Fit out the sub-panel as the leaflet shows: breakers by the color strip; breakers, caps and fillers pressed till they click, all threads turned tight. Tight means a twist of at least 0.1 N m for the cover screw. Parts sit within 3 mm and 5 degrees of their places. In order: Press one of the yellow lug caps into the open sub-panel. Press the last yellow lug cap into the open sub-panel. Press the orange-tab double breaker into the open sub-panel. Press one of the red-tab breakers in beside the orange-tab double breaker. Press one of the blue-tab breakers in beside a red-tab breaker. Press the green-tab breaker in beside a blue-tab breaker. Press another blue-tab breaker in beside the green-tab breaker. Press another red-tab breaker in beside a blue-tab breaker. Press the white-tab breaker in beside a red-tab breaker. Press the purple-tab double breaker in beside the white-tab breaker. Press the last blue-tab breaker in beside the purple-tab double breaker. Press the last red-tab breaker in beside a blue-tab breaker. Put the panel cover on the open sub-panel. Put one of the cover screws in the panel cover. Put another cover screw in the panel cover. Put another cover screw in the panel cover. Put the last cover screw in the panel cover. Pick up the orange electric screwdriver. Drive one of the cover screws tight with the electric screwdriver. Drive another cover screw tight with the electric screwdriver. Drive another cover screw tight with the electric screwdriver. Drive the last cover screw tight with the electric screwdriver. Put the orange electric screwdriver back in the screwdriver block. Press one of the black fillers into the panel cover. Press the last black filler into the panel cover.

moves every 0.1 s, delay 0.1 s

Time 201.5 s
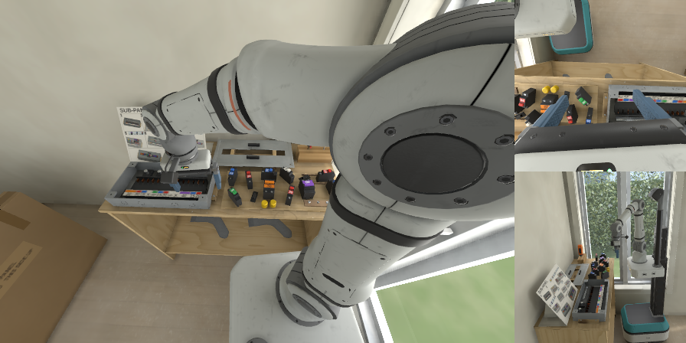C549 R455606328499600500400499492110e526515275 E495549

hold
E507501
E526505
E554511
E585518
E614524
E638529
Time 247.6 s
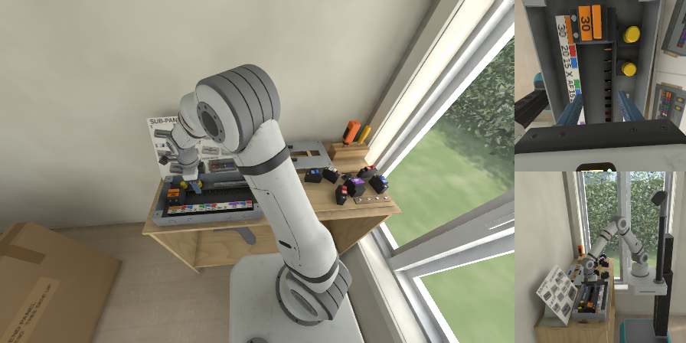C549 R442647361499600500486500599060e493532309 E495549

R562500509500496499500
R562500509500497499500
R562500509500497500500
R562500509500497500500
R562499509500497499500
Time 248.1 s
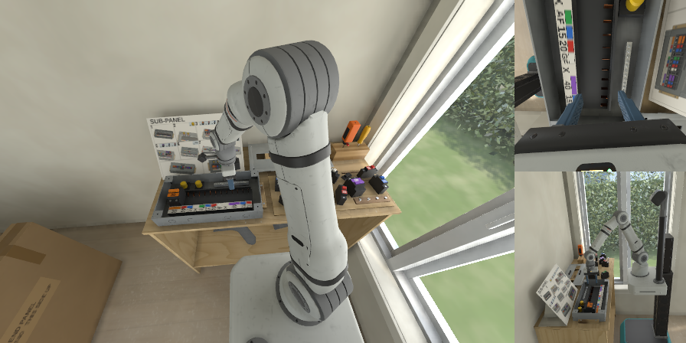C549 R474647366499600500480500598060e509525307 E495549

R562500509500497499500
R562500510500497499500
R562500510500497499500
R561499510500497499500
R561500510500497499500
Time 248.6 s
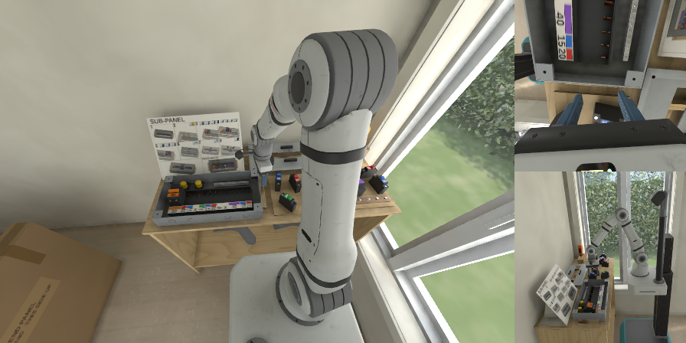C549 R508647371499600500475500597060e523522306 E495549

R562500510500496499500
R560500510
R553500509500497500500
R544500507
R531500506500498499500
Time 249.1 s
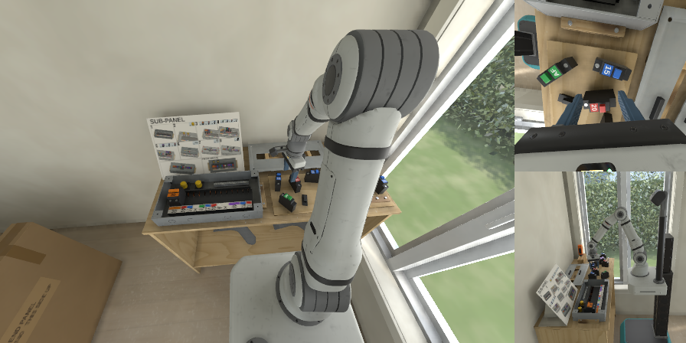C549 R538647375499600500469499595060e535523308 E495549

R518500504
R508500502
hold
hold
hold
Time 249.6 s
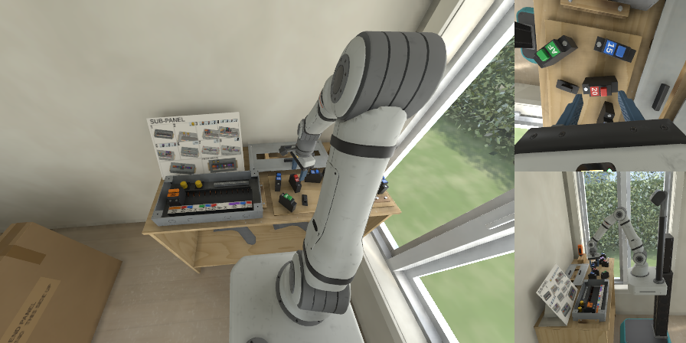C549 R545647377500600500468500595060e538523310 E495549

R501505500500501500495
R502511500
R502517500
R501521500500501500500
R500519500
R500514500
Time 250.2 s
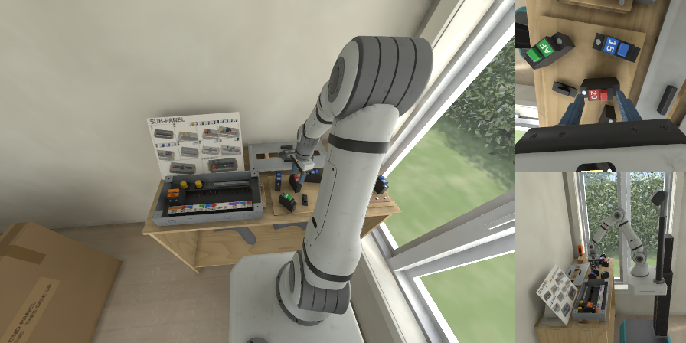C549 R546655377500600500470500595055e539526316 E495549

R500507500
hold
hold
R500500500499500500478
hold
